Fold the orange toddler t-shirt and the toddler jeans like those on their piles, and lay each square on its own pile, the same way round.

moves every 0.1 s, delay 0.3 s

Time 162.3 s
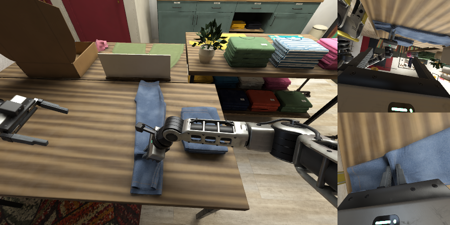C548 R477631311449586502505500600014e574571292 L415586315588547500500500600110e373533248 E500549

R501503499499500500494
hold
R501503499499500499496
hold
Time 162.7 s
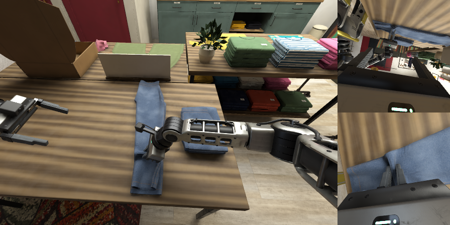C548 R477631311450586503505499600014e574571292 L415586315588547500500500600110e373533248 E500549

hold
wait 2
R501498500
R501491501
R501484502500500500500
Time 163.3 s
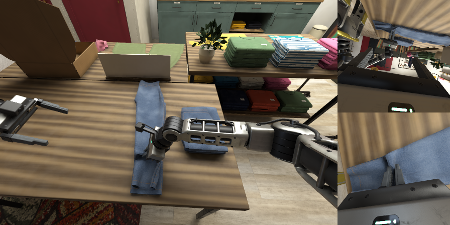C548 R477631311450586503505500600009e574571292 L415586315588547500500500600110e373533248 E500549

R501479503
R500477504
R500475505500500500497
R500474506500500500497
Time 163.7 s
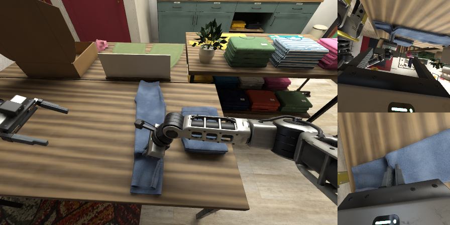C548 R478626312450587503505500600009e574569293 L415586315588547500500500600110e373533248 E500549

R500475507500500500497
R500477508500500500497e500486508
R500479508500500500497
R501482506500500500497
